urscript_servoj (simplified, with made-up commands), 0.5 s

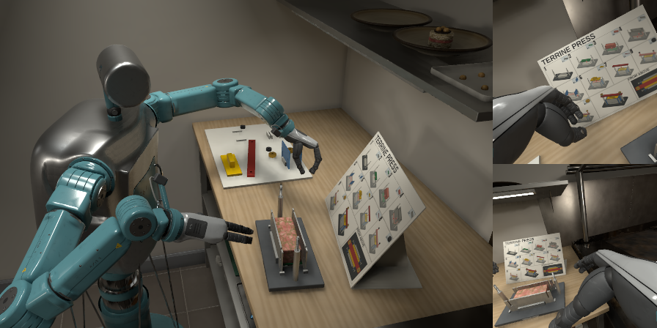R joints -4 71 43 132 92 -66 66, 420 -302 270, 20 74 -64, 97 -26 0, 96, tips 15 -12 123, 24 105 124, 6 106 125. L joints 99 42 -84 100 57 -72 82, 610 165 163, 10 -25 -96, -97 -26 -4, 15, tips 15 -32 124, 24 -62 125, 6 -62 126. Torso joints 288. Base. Camera 565 -1090 893, -10 86 -50, 99 12 0
right: servoj([-0.0771, 1.2349, 0.7568, 2.2984, 1.6057, -1.1453, 1.1533])
right: rq_move(0)
right: set_thumb([0.015, -0.012, 0.123])
right: set_index([0.024, 0.105, 0.124])
right: set_middle([0.006, 0.106, 0.125])
left: servoj([1.7276, 0.7278, -1.4731, 1.7383, 0.9959, -1.2580, 1.4238])
left: rq_move(214)
left: set_thumb([0.015, -0.032, 0.124])
left: set_index([0.024, -0.062, 0.125])
left: set_middle([0.006, -0.062, 0.126])
set_torso([0.288])
set_base([0.000, 0.000, 0.0000])

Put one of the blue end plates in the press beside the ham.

right: servoj([-0.0754, 1.2373, 0.7587, 2.2983, 1.6072, -1.1469, 1.1552])
left: servoj([1.6582, 1.1221, -1.3993, 1.7781, 1.2005, -0.9985, 1.1784])
left: set_thumb([0.015, -0.031, 0.124])
left: set_middle([0.006, -0.061, 0.126])
